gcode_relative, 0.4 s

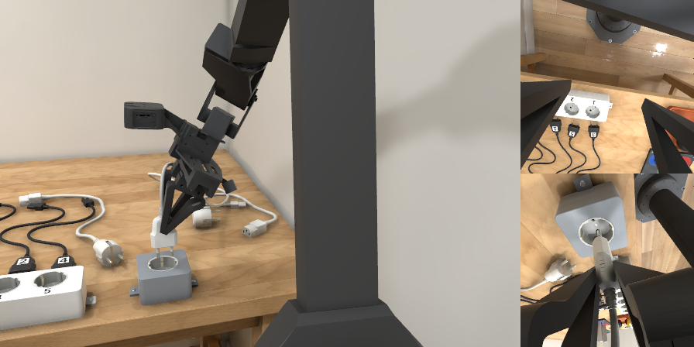R 446 -374 105, -5 49 -87, -100 -9 1, 13. L 285 -3 220, -3 0 -100, -1 100 0, 66. Camera -122 -383 369, 92 -20 -33, -20 -98 2

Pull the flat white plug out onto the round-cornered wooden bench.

T1 G91 G1 X25.7 Y7.3 Z6.2 A-5.7 B1.8 C-9.7 S8.1
